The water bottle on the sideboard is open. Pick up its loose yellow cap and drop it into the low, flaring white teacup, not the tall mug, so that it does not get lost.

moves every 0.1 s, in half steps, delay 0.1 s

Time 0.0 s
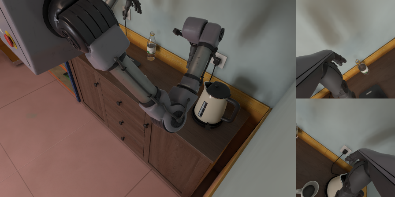C548 R560636434500600500569500572096t515488623i526605624m505606625r484606622l460602603e522627348 L484636538500600500431500428096t515512623i526395624m505394625r484394622l460398603e430630464

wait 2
Lr501511501l500502501
Lr504542494l505524507
Lr505563467l511553495
Lr504552447l512561467
Lr501524456l508540453
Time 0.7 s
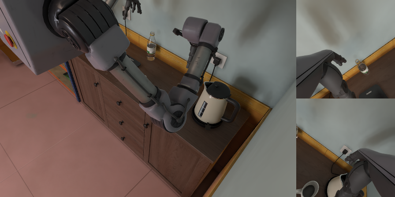C548 R560636434500600500569500572096t515488623i526605624m505606625r484606622l460602603e522627348 L484636538500600500431500428096t515512623i526395624m505394625r488435615l466423610e430630464

Lr500505478l502512464
Lr500501493l499499484
Lr500500495l500499494
B499501497
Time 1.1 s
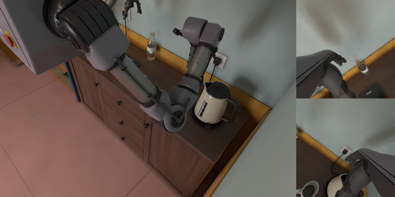C548 R560636434500600500569500572096t515488623i526605624m505606625r484606622l460602603e522627348 L484636538500600500431500428096t515512623i526395624m505394625r489461570l473462563e430630464

B495503488
Lr500500499l500500499 B490505476
B485508464
B480511454
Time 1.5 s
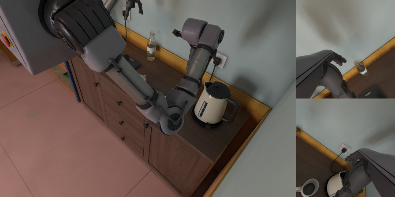C548 R560636429500600500572500570096t515488623i526605624m505606625r484606622l460602603e518627344 L487636536500600500428500430096t515512623i526395624m505394625r489460567l473462560e430630463

B476514444
B473516436
B471518429
B469519425
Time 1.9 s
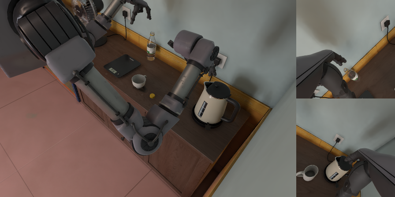C548 R553636404500600500582500557096t515488623i526605624m505606625r484606622l460602603e499627327 L498636521500600500418500443096t515512623i526395624m505394625r489460566l473462560e431629458

B467520420
B467520420
B468520421
B469520422
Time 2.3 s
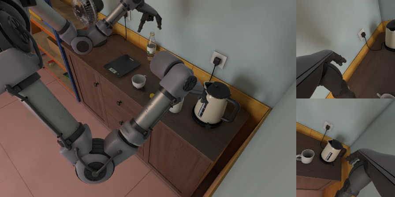C548 R537636371500600500593500538096t515488623i526605624m505606625r484606622l460602603e468627308 L510636497500600500407500462096t515512623i526395624m505394625r489460566l473462560e431629451

B471518428
B473516433
B476514442
B480512452
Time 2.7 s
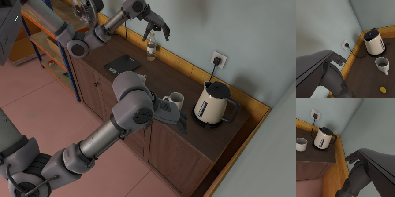C548 R516636343500600500599500517096t515488623i526605624m505606625r484606622l460602603e435627297 L517636473500600500401500483096t515512623i526395624m505394625r489460566l473462560e429629445

B484509463
B489506473
B494503486
hold
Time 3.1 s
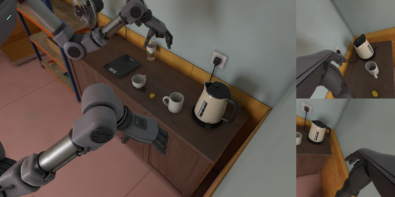C548 R502636331500600500600500505096t515488623i526605624m505606625r484606622l460602603e416627295 L518636459500600500400500495096t515512623i526395624m505394625r489460566l473462560e428630442

hold
hold
hold
hold
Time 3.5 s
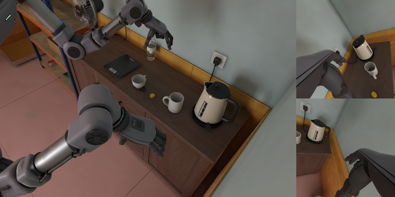C548 R501636330500600500600500504096t515488623i526605624m505606625r484606622l460602603e415627295 L518636458500600500400500496096t515512623i526395624m505394625r489460566l473462560e428630442

L500524500t500497501i500503501m500503500
L500552502t500493501i499507501m500507500
L498582502t500490501i499510501m500510500
L498600504t500489501i499510500m500511500
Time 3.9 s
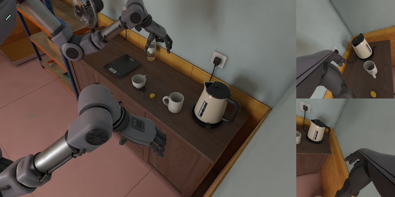C548 R501636330500600500600500504096t515488623i526605624m505606625r484606622l460602603e415627295 L518643459500600500400500496093t515507624i525400626m505398625r489460566l473462560e426631442

L498608504t500490500i499510500m500511500
L496608502t500489500i499510500m500511500
L496610502t500496500i500501500m500502500
L496606504t500484500i500507500m500508500r500500498l500500498
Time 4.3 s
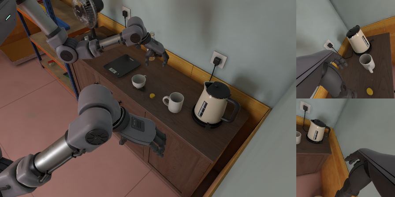C548 R501636330500600500600500504096t515488623i526605624m505606625r484606622l460602603e415627295 L518666459500600500400500496067t515495624i524413626m505412625r489460566l473462560e418635444

L498608504t500498500i500501500m500502500r500499500l500501500
L498608504t500498500i500503500m500504500r500500501l500500501
L496606502i500501500r500500501l500500501
L496606502
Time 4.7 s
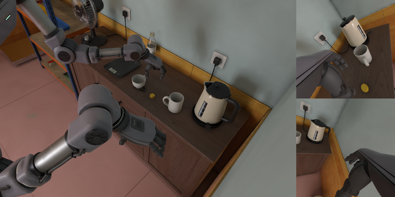C548 R501636330500600500600500504096t515488623i526605624m505606625r484606622l460602603e415627295 L517688460500600500400500496059t515490625i524415626m505415625r489460566l473463560e414637445

L496594502
L498580502
L500558500
L500538500
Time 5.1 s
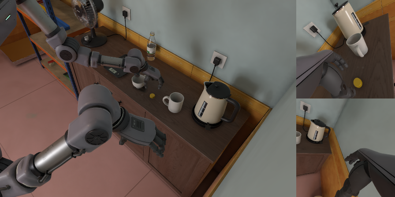C548 R501636330500600500600500504096t515488623i526605624m505606625r484606622l460602603e415627295 L516707461500600500400500496059t515490625i524416626m505416625r489460566l473463560e416637447

L500520500
hold
hold
hold
L500520500t500499500m500502500
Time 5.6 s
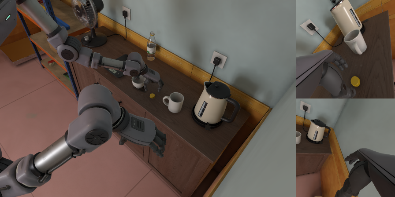C548 R501636330500600500600500504096t515488623i526605624m505606625r484606622l460602603e415627295 L517711461500600500400500496059t515490625i524416626m505416625r489460566l473463560e418636447

L500542500t500496500i500504500m500505500
L500548500m500505500
L500540500t500496500i500504500m500505500
L500530500t500496500i500505500m500505500
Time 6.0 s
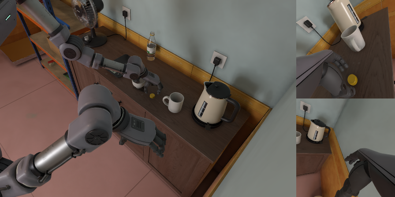C548 R501636330500600500600500504096t515488623i526605624m505606625r484606622l460602603e415627295 L517718461500600500400500496053t515488625i524419626m505420625r489460566l473463560e421634447

L500522500t500496500i499505500m500505500
L500512500t500496500i499505500m500505500
L500508500t500496500i499506500m500505500
L500506500t500496500i499506500m500505500
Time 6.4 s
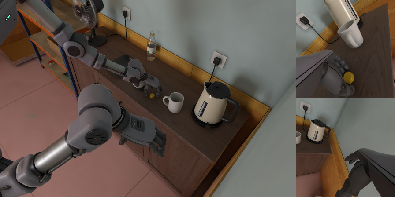C548 R501636330500600500600500504096t515488623i526605624m505606625r484606622l460602603e415627295 L517723461500600500400500496043t515483625i523424626m505426625r489460566l473463560e426631448

Lt500495500i499506500m500505500
Lt500495500i499507500m500505500
Lt500495500i499507500m500505500
Lt500494500i499507500m500505500
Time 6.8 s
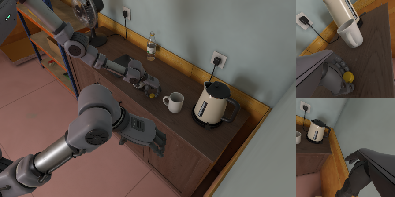C548 R501636330500600500600500504096t515488623i526605624m505606625r484606622l460602603e415627295 L517723461500600500400500496031t515478625i522432626m505432625r489460566l473463560e427631448

Lt500499500i500502500m500505500
L500498500t500497499i500504499m500501500
L500488500t501491498i499506498m500502499r500500499l500500499
L498472502t501485497i499508498m500504498r500500497l500500498
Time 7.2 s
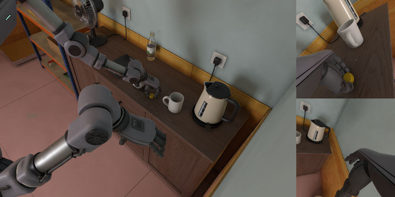C548 R501636330500600500600500504096t515488623i526605624m505606625r484606622l460602603e415627295 L517723461500600500400500496027t515478625i522435626m505436626r489460566l473463560e426631448

L496454504t501482496i499509497m500507497l500500497
L491438509i499510497r500500497
L483426517t502483496r500500497l500500498
L472422528500500498500l500500498
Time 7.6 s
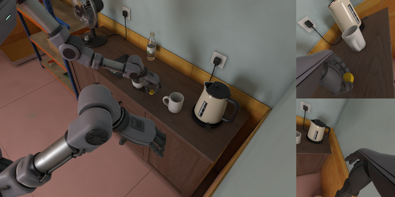C548 R501636330500600500600500504096t515488623i526605624m505606625r484606622l460602603e415627295 L516714461500600500400500496025t514476625i522436626m505436625r489460563l473463557e418635448

L461428541500500496500r500500497l500500498
L450444552500500496500
L442464560500500496500r500499497l500499498
L438482565500500496500
